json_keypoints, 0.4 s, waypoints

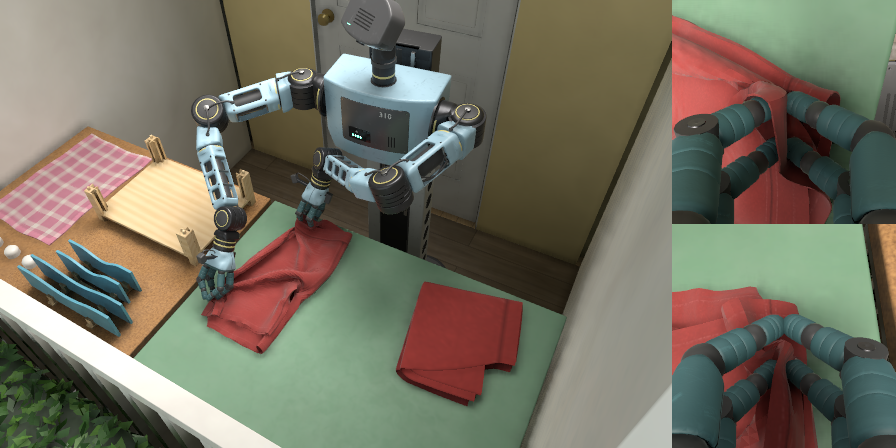R 606 -283 43, 67 -1 -74, -10 -99 -7, 0, tips 19 -6 130, 19 7 131, -19 8 132, -19 -8 131. L 257 -168 44, 34 -22 -91, -94 1 -35, 0, tips 19 7 128, 19 -7 129, -19 -6 129, -19 7 129. Base. Camera 1221 473 1282, -59 -33 -74, -43 90 -6
{"right": {"points": [525.8, -281.1, 132.4, 607.5, -272.8, 44.2, 605.4, -292.7, 42.8], "thumb": [18.6, -6.3, 130.4], "index": [18.6, 6.5, 131.0], "middle": [-18.6, 7.5, 131.5], "ring": [-18.6, -8.4, 131.4]}, "left": {"points": [215.4, -141.8, 153.8, 247.2, -168.4, 40.7, 265.9, -168.5, 47.8], "thumb": [19.1, 7.4, 128.0], "index": [18.6, -7.0, 129.4], "middle": [-18.6, -5.8, 128.7], "ring": [-18.6, 6.9, 129.2]}, "base": [0.0, 0.0, 0.000]}

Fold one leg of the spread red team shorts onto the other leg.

{"right": {"points": [526.0, -281.1, 132.1, 608.1, -268.9, 44.4, 605.3, -296.5, 42.3], "thumb": [18.6, -12.9, 130.8], "index": [18.6, 12.6, 130.8], "middle": [-18.6, 12.5, 130.5], "ring": [-18.6, -12.4, 130.4]}, "left": {"points": [214.6, -141.8, 153.0, 246.3, -168.8, 40.0, 265.0, -168.7, 47.0], "thumb": [18.5, -9.6, 118.7], "index": [18.6, 21.0, 110.4], "middle": [-18.6, 21.1, 109.8], "ring": [-18.6, -21.0, 110.6]}, "base": [0.0, 0.5, 0.000]}
